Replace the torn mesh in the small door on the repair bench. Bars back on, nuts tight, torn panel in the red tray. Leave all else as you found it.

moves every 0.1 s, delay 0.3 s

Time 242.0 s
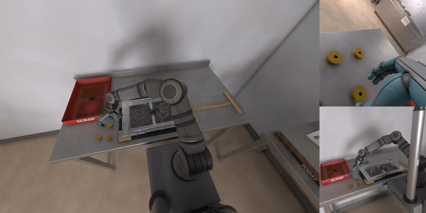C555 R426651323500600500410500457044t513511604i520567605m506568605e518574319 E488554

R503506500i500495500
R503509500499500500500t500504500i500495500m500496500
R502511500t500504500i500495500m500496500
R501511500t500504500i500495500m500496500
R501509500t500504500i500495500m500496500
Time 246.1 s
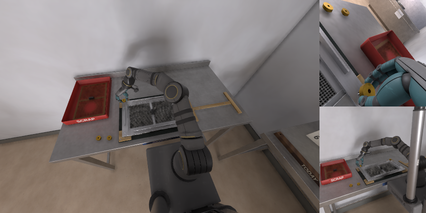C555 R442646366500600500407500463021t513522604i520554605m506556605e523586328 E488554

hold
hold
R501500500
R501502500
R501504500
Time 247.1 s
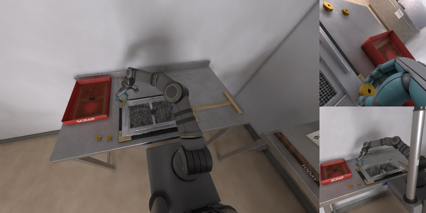C555 R442648366500600500407500463021t513522604i520554605m506556605e523587328 E488554

R500501499500563499500
R501502499500570500500
R501502500500569500500t502510498i499495499m499495498
R502501501500565501500t503511498m499494498
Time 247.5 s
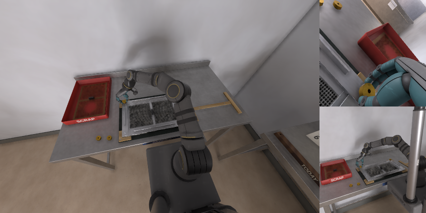C555 R442649366500600500401500490021t513521604i520554605m506556605e526577323 E488554

R502498502501552501500t503511497i499495499m499493497e453478447
R502497502501532501500
Rt501510497m500492497
R502498501i498493498
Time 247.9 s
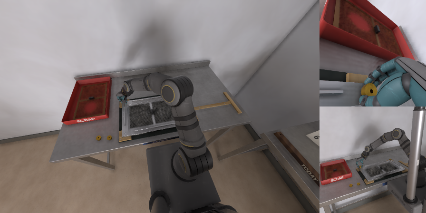C555 R442650366501600499421501561019t513524604i520554605m505557605e513563306 E488554

hold
hold
R499498502t499508498i499495498m500494498
R495498503t500503500i500498500m500498500
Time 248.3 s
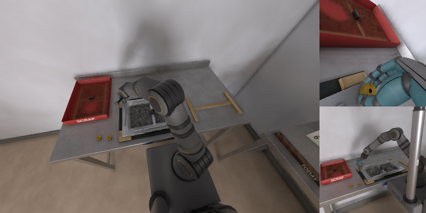C555 R442649366499600500434500575019t514524604i520554605m505556605e510562302 E488554

R488498506t500499500i500501500m500501500
R481498508500500500500i500502500m500502500
R478499513t501501499i500504500m500504500
R480499518t501504499i500504500m500504500
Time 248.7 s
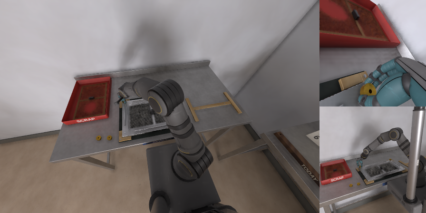C555 R441649366500600500434500576021t514521605i520553605m505556605e509563302 E488554

R487500522t499503499i500508500m500506500
R496500524t496495499i500512500m500511500
R505500520t495491499i500512500
R512500514t495490499i500508500
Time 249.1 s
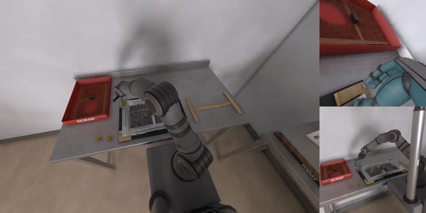C555 R435649370499600499435500576030t517516605i520557605m505559605e506568305 E488554

R517500505t495491500
R520500497t494491500i500501500
R516501488t495490500
R511501482t498489500
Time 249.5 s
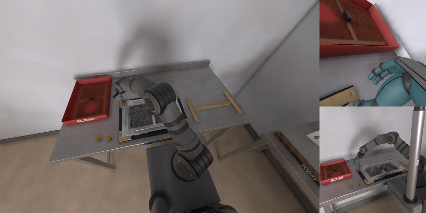C555 R435649376499600500435500576044t515513604i520569605m506569605e507570308 E488554

R502501480t501491500
R495500483t503495500
R489500489t504499500
R485500495t503504501
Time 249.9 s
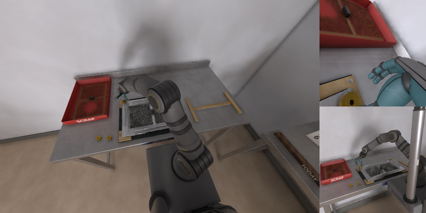C555 R440649373499600500435500576052t508505604i520570605m506570605e509566305 E488554

R484499503t503506501
R485499510t503508501
R490499516t502510501
R497500520t500513500
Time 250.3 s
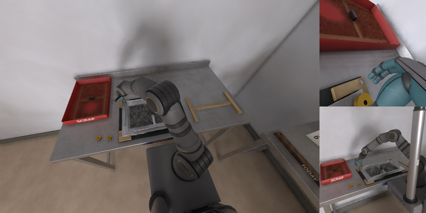C555 R436649369500600500434500575056t511501604i520570605m506570605e506566304 E488554

R506500519t497513500
R514500515t494510499
R519500507t493505499
R520500499t493500500
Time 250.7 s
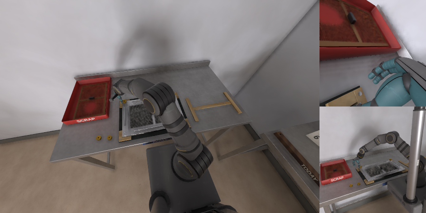C555 R433649373500600499435500576049t518508605i520570605m506570605e505570307 E488554

R516500491t497497500
R513501485t498493501
R505501482t500490501
R497500481t502488501
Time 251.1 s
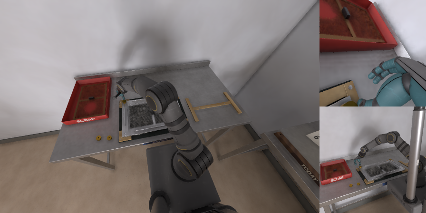C555 R438649375500600500434500576039t512518604i520570605m506570605e508568307 E488554

R489500485t505488501
R483500491t508491500
R482500501t510496500
R483500508t509501500
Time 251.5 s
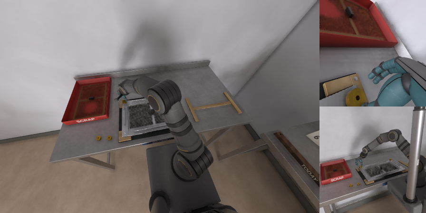C555 R439649371500600500434500575047t505510604i520570605m506570605e508565304 E488554

R488499515t507505500
R495499519t503507500
R504499519t499508500
R511500516t496508500
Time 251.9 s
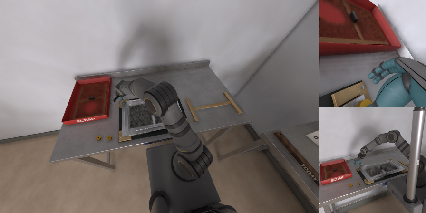C555 R434650370500600499434500575057t516500604i520570605m506570605e505568306 E488554

R518500510t494507501
R521500502t490504501
R520500493
R515501486t488493500
